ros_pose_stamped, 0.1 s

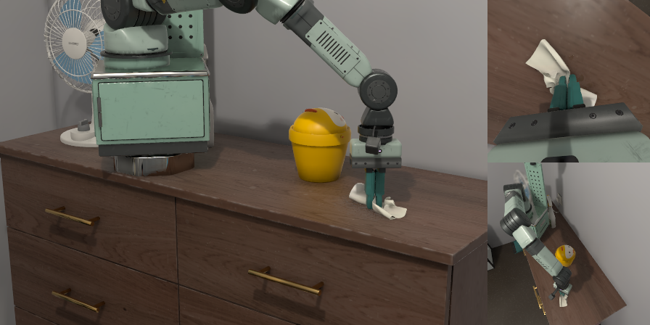R 381 428 14, 4 0 -100, -15 -99 0, 6. Camera 1851 3 511, -96 11 -27, 12 99 -1
pose: {position: {x: 0.3809, y: 0.4279, z: 0.0137}, orientation: {x: -0.997, y: 0.073, z: -0.020, w: 0.000}}
gripper: {position: 0.0058}

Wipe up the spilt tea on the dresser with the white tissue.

pose: {position: {x: 0.3717, y: 0.3933, z: 0.0107}, orientation: {x: -0.997, y: 0.073, z: -0.018, w: -0.001}}
gripper: {position: 0.0016}
